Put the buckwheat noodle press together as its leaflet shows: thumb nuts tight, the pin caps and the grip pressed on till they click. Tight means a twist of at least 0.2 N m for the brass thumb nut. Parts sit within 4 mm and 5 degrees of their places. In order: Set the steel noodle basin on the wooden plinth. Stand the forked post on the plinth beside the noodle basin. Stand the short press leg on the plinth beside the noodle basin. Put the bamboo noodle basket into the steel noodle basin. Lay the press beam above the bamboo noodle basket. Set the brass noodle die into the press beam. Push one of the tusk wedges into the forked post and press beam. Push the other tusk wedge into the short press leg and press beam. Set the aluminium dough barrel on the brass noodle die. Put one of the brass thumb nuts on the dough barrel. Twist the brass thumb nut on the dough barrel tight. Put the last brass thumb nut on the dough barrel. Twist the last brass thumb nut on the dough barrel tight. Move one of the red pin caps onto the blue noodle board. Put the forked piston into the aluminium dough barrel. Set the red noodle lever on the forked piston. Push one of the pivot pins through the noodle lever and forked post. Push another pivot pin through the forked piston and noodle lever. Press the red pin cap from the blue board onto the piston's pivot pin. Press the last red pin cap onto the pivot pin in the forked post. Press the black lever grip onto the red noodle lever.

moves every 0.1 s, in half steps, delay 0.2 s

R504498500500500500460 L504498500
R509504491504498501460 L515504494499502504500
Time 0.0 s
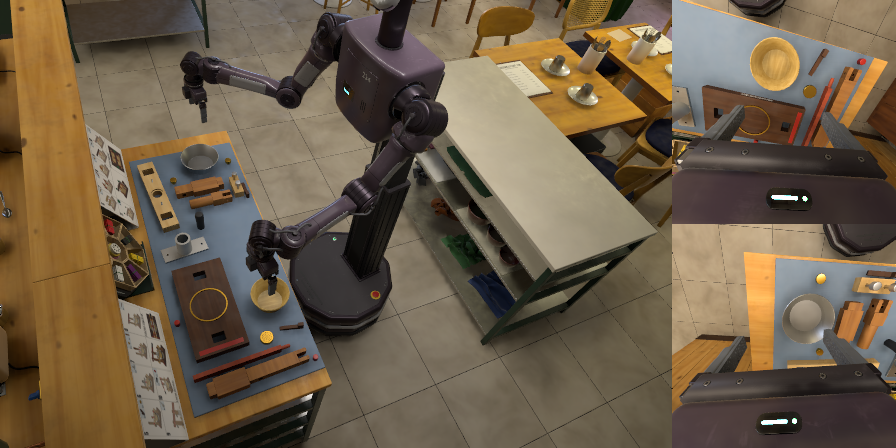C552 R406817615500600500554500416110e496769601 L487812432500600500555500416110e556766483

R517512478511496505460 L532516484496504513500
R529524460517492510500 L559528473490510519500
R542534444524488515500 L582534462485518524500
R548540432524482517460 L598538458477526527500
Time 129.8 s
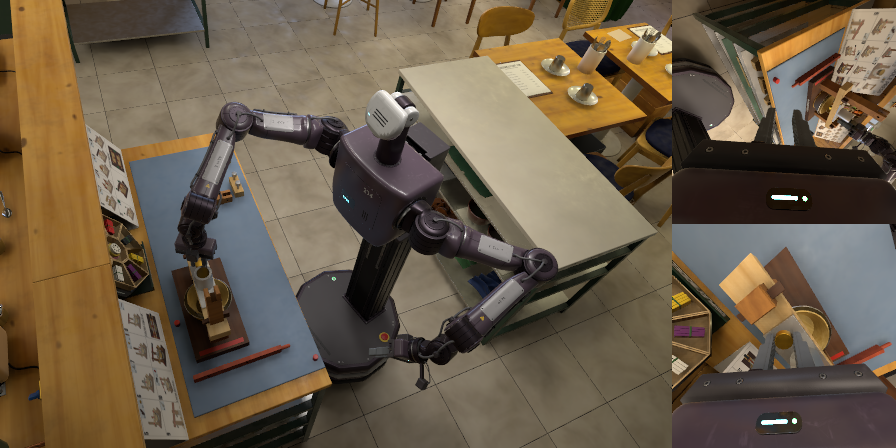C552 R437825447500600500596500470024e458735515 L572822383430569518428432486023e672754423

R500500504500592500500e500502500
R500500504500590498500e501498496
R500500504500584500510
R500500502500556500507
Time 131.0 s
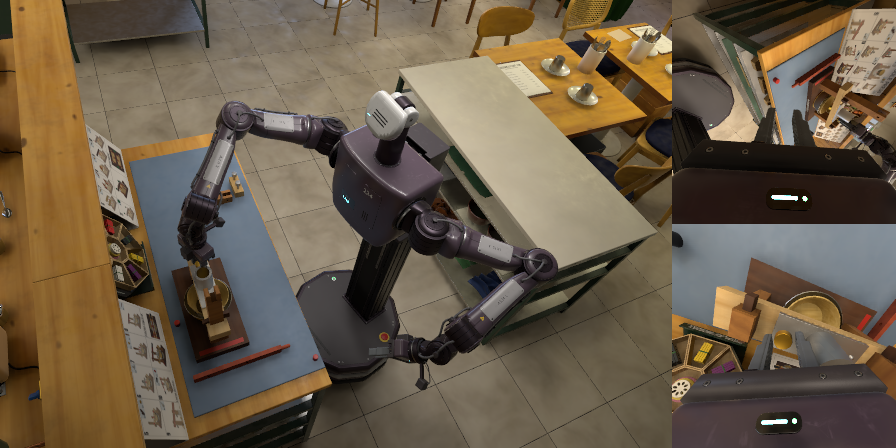C552 R437825447500600500588500453031e459731514 L572822383430569518428432486023e672754423

R502500502500392500500e505494491
R500498502500392500500e500502498
R500500504500392500500
R500500504500394500500e500502498
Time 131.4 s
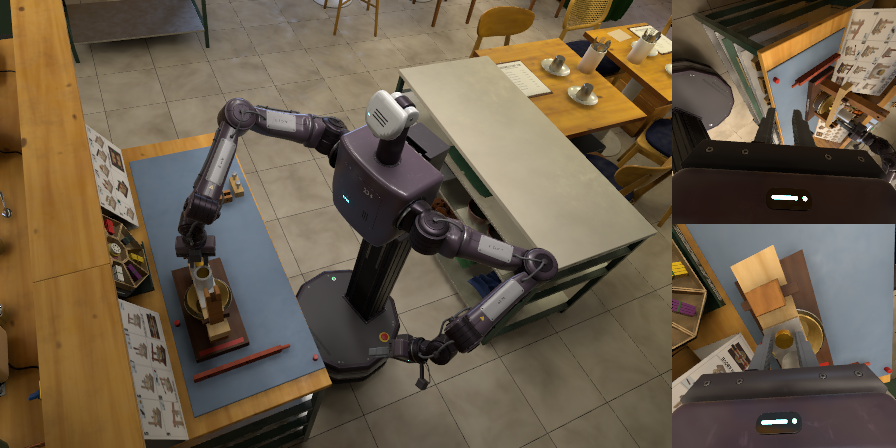C552 R437825447500600500594500533031e460729514 L572822383430569518428432486023e672754423

R502498504500394500500e498508500
R500498504500392500500
R500498504500392500500e500502498
R500498504500392500500
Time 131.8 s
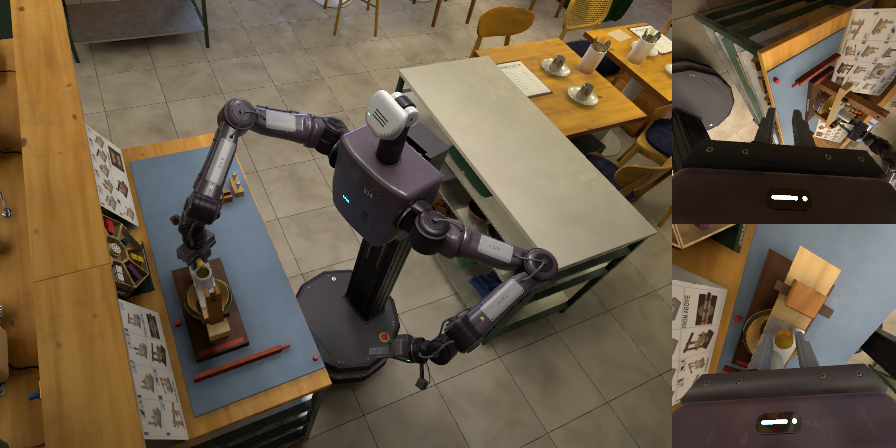C552 R437825447500600500540500592031e461728514 L572822383430569518428432486023e672754423

R500500504500394500500e500502498
R500498502500394500500e500504498
R500500504500392500500e500502498
R500500504500392500500e500502500
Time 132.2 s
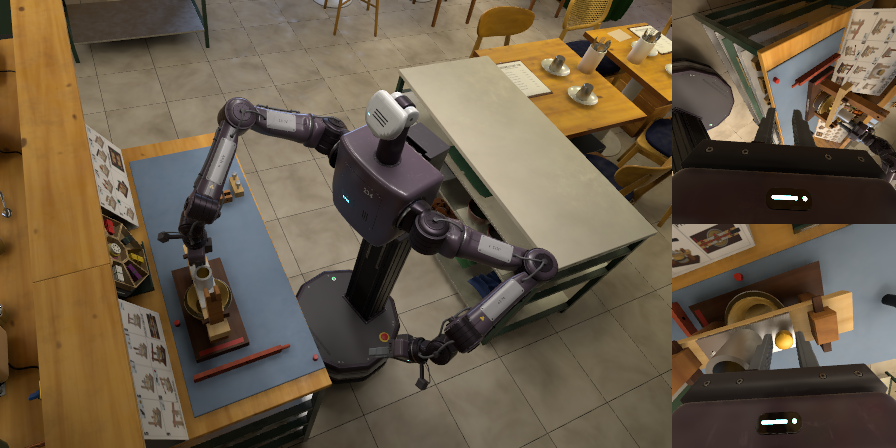C552 R437825447500600500459500591031e460729514 L572822383430569518428432486023e672754423

R500498504500394500500e500502498
R499498504500394500500e500504498
R498498502500392500500e500504498
R500500502500392500500
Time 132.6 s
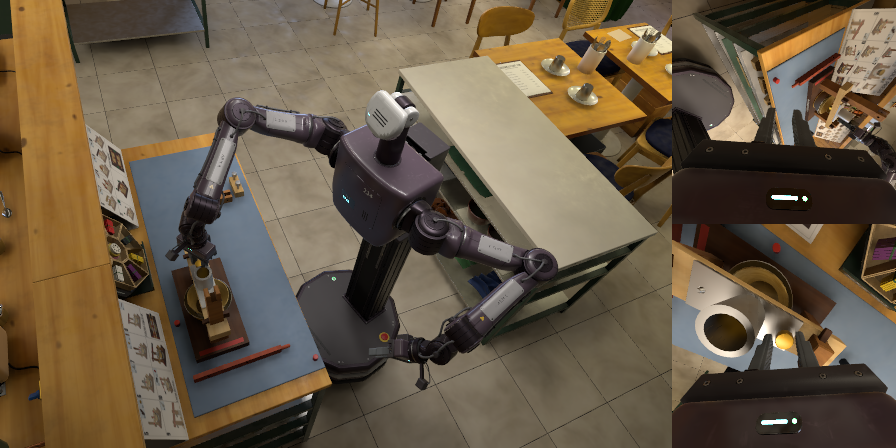C552 R437825448500600500405500532031e460729514 L572822383430569518428432486023e672754423

R500500502500392500500e500502496
R500498504500394498500
R500500504500394498500e500504496
R500498502500392500500
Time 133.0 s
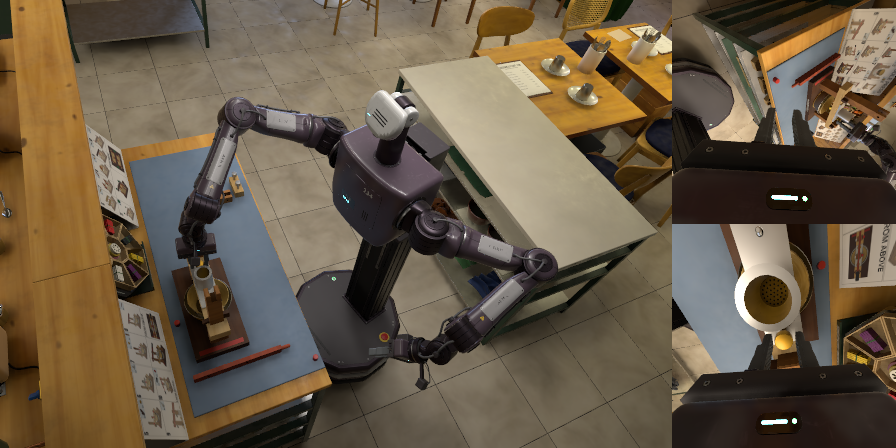C552 R437825448500600500413500452031e460728514 L572822383430569518428432486023e672754423

R500500502500400500484
R500498502500436500500
R500498504500472500500
hold
